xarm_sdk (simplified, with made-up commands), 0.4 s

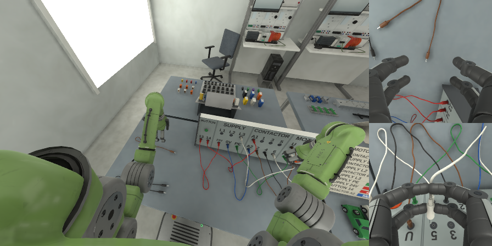R 483 -452 1054, 0 1 -100, 0 100 1, 0, tips 19 -7 129, 18 4 128, -18 11 131, -18 -12 132. L 483 249 1055, 0 0 -100, 99 12 0, 68, tips 18 42 144, 18 -42 144, -18 -42 144, -18 42 144. Base. Head 14 50. Camera 109 17 1663, 62 16 -77, 25 -97 0
right.set_servo_cartesian([482.7, -451.9, 1053.5, 179.7, -0.1, 180.0])
right.set_gripper_position(0)
right.move_thumb(18.6, -6.8, 129.3)
right.move_index(18.4, 3.6, 127.9)
right.move_middle(-18.4, 11.0, 130.8)
right.move_ring(-18.4, -11.6, 131.7)
left.set_servo_cartesian([483.2, 248.6, 1055.3, -180.0, 0.0, 96.6])
left.set_gripper_position(456)
left.move_thumb(18.3, 41.8, 143.8)
left.move_index(18.4, -41.9, 144.0)
left.move_middle(-18.4, -42.2, 143.6)
left.move_ring(-18.4, 41.9, 143.9)
base.move(0.0, 0.0, 0.0)
head.move(14.5, 50.2)

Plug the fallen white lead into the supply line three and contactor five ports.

right.set_servo_cartesian([481.5, -450.6, 1054.6, 179.7, 0.0, 180.0])
right.move_thumb(18.5, -0.3, 124.4)
right.move_index(18.4, -5.2, 122.3)
right.move_middle(-18.4, -6.6, 121.0)
right.move_ring(-18.4, 7.2, 120.6)
left.set_servo_cartesian([482.1, 249.8, 1055.6, -180.0, 0.0, 96.6])
left.move_index(18.4, -41.8, 144.0)
left.move_middle(-18.4, -42.5, 143.7)
left.move_ring(-18.4, 41.7, 143.6)
base.move(3.4, -5.3, 0.0)
